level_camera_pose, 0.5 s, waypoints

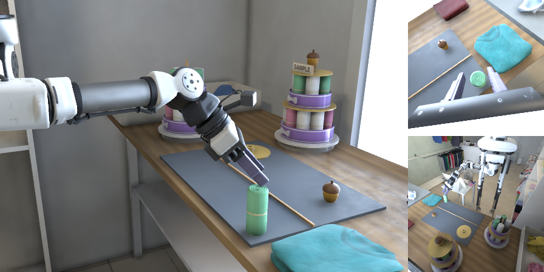R 108 309 717, 67 75 0, 0 -1 -100, 51. Base. Camera 449, 0 31 95, 100 0 0
R527577429567575500500499400051 B500500500

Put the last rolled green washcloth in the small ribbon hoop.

R527586429
